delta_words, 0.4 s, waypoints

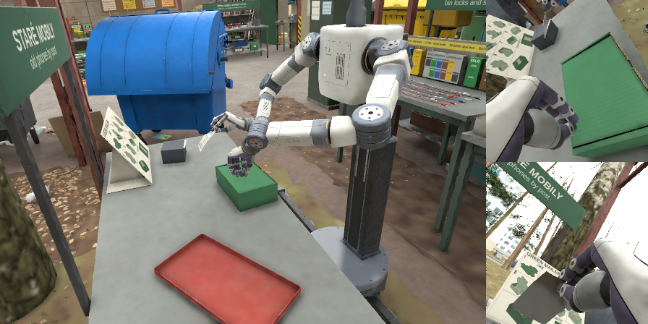R -159 504 1345, -89 39 -22, -38 -92 -9, 0, tips 15 43 123, 22 51 126, 4 52 125, -12 43 120, -27 49 109. L -28 556 1024, -4 100 5, 56 7 -82, 0, tips 14 -43 123, 22 -52 125, 4 -50 125, -12 -51 122, -27 -53 109. Base. Camera 1499, -3 45 89, 100 6 0

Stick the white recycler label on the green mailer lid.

R right 62 down 6 near 79 ccw 5 open 1t504527486i497479490m501490495r501500500l500500500 L right 0t500498500i500503500m500501500r500500500l500500500 B500500500
